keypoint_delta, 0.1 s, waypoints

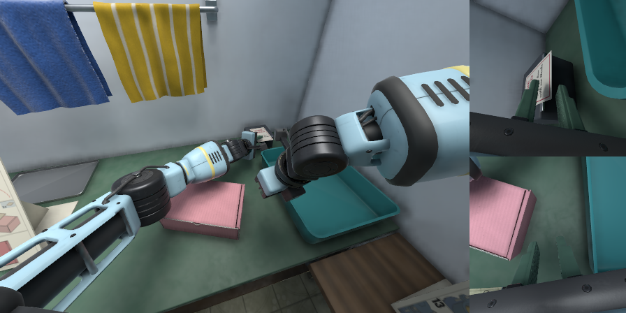R 93 339 249, -12 94 32, 93 0 37, 25. L 113 423 591, 58 31 75, -4 93 -35, 26. Base. Head 7 41. Camera 1282, 0 66 75, 100 0 0

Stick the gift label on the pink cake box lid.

R499500501501501497500501498 L500500500500476510498524492 B500500500 E495500
